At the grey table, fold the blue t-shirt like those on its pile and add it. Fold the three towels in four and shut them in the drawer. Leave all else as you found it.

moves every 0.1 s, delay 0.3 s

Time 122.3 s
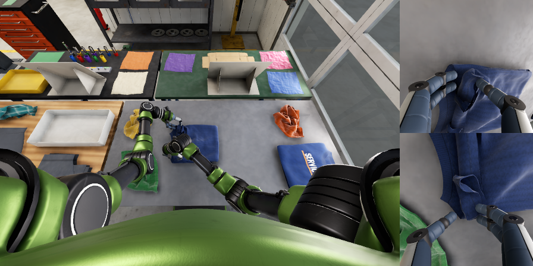C562 R460707321500600500600500492035t500474645i512525647m488525646e542652261 L460707377538593500592462510034t500526646i512475646m488475647e438643291 E500562

hold
hold
R501492499502501501500 L500492499501500502500
R502484498504502503500 L501484499502499504500
R505474498506504506500 L504473498504499506500
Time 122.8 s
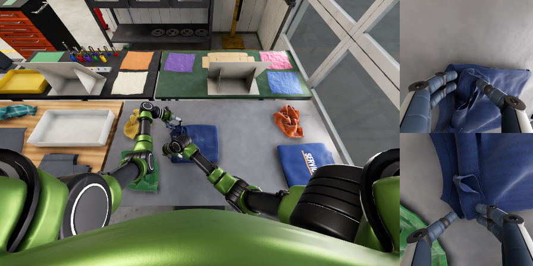C562 R461707321500600500600500492035t500474645i512525647m488525646e542652260 L460707377538593500592462510034t500526646i512475646m488475647e437643291 E500562

R510468497507504507500 L509468497505499507500
R522472498506504507500 L521471498504499508500
R533479499505502505500 L532480498503499507500
R541487500503501503500 L541487499502500507500
R543490501502500502500 L544491499501500506500
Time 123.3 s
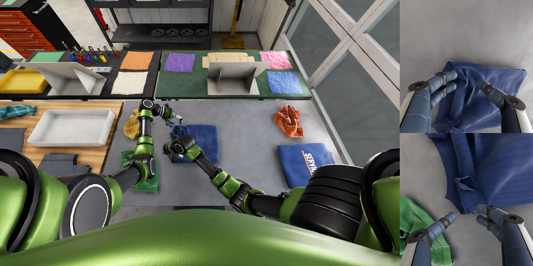C562 R463697320492599508599508488035t500474645i512525647m488525646e548654255 L462697377530595505595469509034t500526646i512475646m488475647e440646286 E500562

R543492500502500502500 L545491499501500506500
R543492499 L545491499502499506500
R543492499502500501500 L545491499502499506500
R542492499502500501500 L544491499502500506500
R536493500 L538492499501500505500
